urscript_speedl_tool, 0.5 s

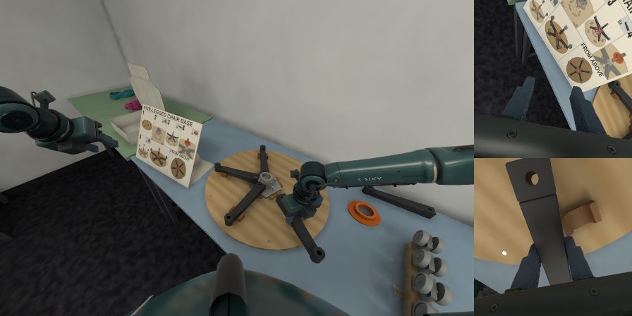R 195 505 282, 0 100 0, 95 0 30, 32. L -396 273 383, -2 79 61, 96 -15 22, 48. Base. Camera 580, 0 64 77, 100 0 0

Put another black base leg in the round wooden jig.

speedl(in_tool([0.000, 0.000, 0.000, 0.00, 0.00, 0.00]), a=5) # right
rq_move(254) # right
speedl(in_tool([0.000, 0.000, 0.000, 0.00, 0.00, 0.00]), a=5) # left
rq_move(143) # left
set_base([0.008, -0.046, 0.264])
